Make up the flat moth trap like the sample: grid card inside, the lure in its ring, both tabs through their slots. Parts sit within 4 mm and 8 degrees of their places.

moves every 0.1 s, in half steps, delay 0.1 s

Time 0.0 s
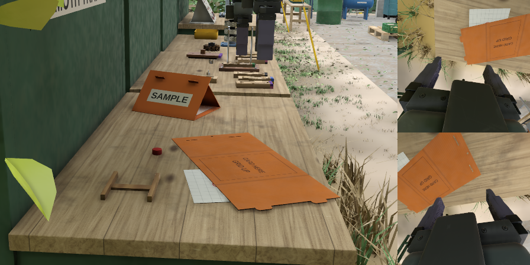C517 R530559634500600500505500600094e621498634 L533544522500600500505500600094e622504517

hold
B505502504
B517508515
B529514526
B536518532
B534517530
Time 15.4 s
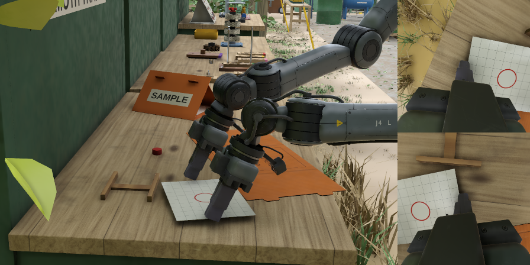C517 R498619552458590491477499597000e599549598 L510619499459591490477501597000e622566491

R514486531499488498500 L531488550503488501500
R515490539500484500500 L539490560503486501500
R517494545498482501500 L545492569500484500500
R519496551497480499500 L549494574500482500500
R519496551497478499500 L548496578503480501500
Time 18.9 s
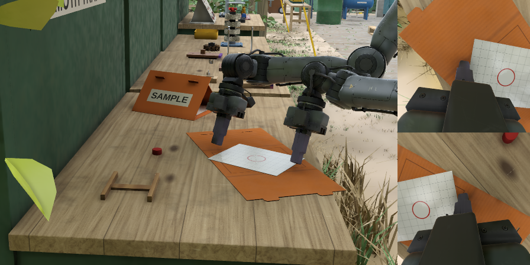C517 R515618610476591465418500557000e612565619 L562618576476591465418500557000e617562518

hold
R500496504500506500500 L499494496500506500500
R501490508500512500500 L495490493500512500500
R507486512500520500500 L491486488500520500500
R511484517500526500500 L486484486500526500500
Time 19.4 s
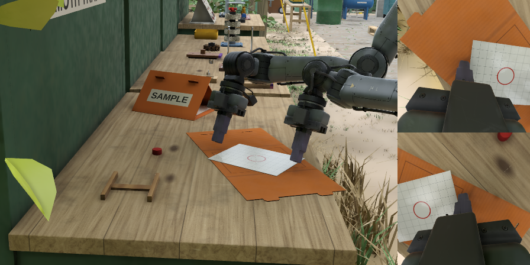C517 R515616611473591467422500563000e613565618 L562617575473591467422500563000e617562516

R516482520500530500500 L479484484500530500500
R522484520500534500500 L474484486500534500500
R528488517500536500500 L470484488500534500500
R529490515500534500500 L469488490500534500500
R531490514500534500500 L466490494500536500500
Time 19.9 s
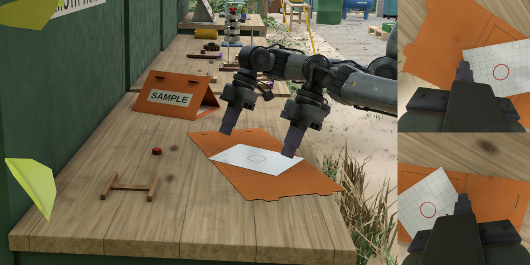C517 R520612616465591476442500582000e624570615 L556612572466591476442500581000e617564507

R531492514500534500500 L464492494500536500500
R532494512500534500500 L466494494500534500500
R533496509500534500500 L464494496501534502500
R535496508500534500500 L465496498501534502500
R535498508500534500500 L464496501500534500500
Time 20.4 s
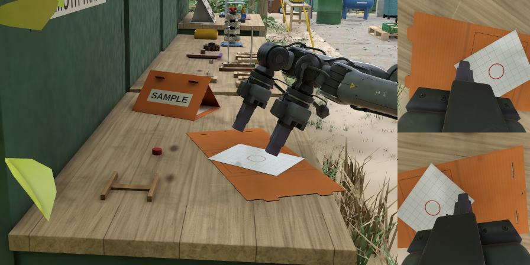C517 R530610620459591490476500597000e639575619 L545610570459591490476500597000e621566504

R535498508500536500500 L464498501500534500500
R534500506500534500500 L465498502500534500500
R536502504500534500500 L465500502500534500500
R535502502500534500500 L463502505501536502500
R535504502500534500500 L464504507501536502500e497496514
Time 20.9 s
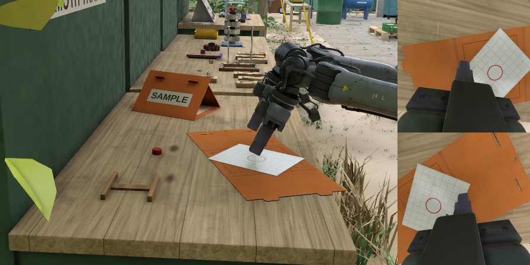C517 R540610621458590504509500600000e650576635 L535610570458591504509500600000e625568508

R534506500500534500500 L466504506500534500500
R535508496499534498500 L465504509500534500500
R532510494499534498500 L471510513500534500500
R527512492500532500500 L476512515500530500500
R522512490500526500500 L482512515500526500500
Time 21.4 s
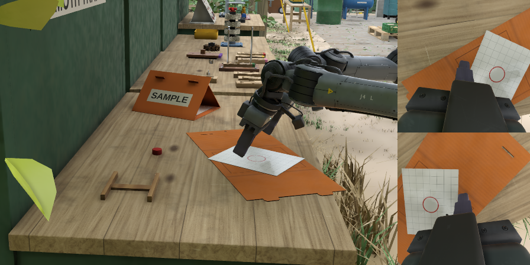C517 R549612620462591517541500591000e650571654 L526612573462591517541500591000e623566513

R515512488500520500500 L488510515501522502500
R508510488500516500500 L494510513500516500500
R504508492500512500500 L497506510500512500500
R500504496500508500500 L498504507500508500500
R499502498
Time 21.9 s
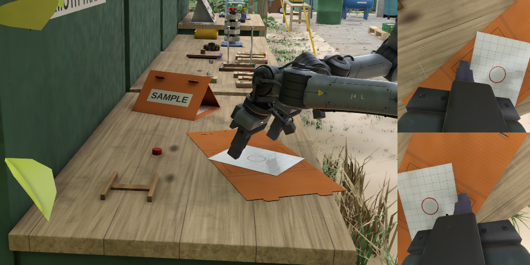C517 R552615618465590524556500583000e643568660 L524615577465591524556500583000e619564516

hold
hold
R499512496 L503512503
R496524495 L505524507
R497526497 L504526505
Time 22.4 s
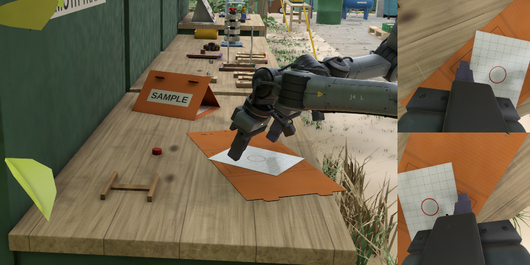C517 R552617617465590524557500582000e642568660 L524617578465591524557500582000e619563516

R499522498 L501522502
R499516498 L500516500
R499510498 L500510500
R500506500 L500508500
R500506500 L500506500
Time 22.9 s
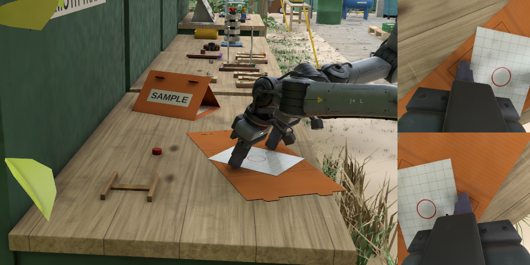C517 R552621617465590524557500582000e642568659 L525621578465591524557500582000e618563516

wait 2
R499504496 L503502503
R496500495 L505502507
R495500491 L507502508
R495502491 L507502508
R498500494
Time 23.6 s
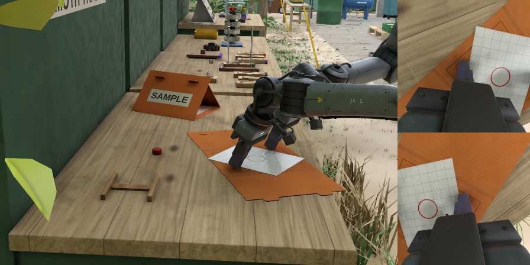C517 R551621616465590524557500582000e641569658 L525621579465591524557500582000e619563516

R498500494 L504500505
R498496494 L504498505
R497494497 L504494505
R495494498498496501500 L506492504502498499500
R493494498498492501500 L508496504502492499500
